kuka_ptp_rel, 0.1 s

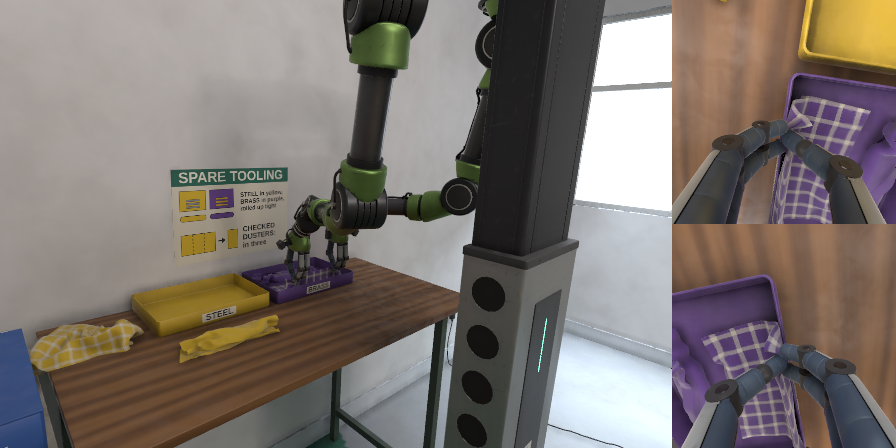R joints -18 4 82 -20 -49 -149, 536 -104 921, 2 -1 -100, -100 8 -2, 0, tips 0 -6 144, 12 4 146, -12 4 146. L joints -24 6 79 -26 -51 -143, 533 69 919, 2 6 -100, 100 5 2, 0, tips 0 6 145, 12 -5 146, -12 -4 146. Torso joints 839. Base. Camera -430 777 1344, 73 -66 -21, -66 -75 4

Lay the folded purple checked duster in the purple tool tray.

R: PTP_REL {A1 0.10, A2 0.55, A3 -1.33, A4 -0.82, A5 1.58, A6 0.74}
L: PTP_REL {A1 0.17, A2 0.72, A3 -1.52, A4 -1.05, A5 1.62, A6 0.97}
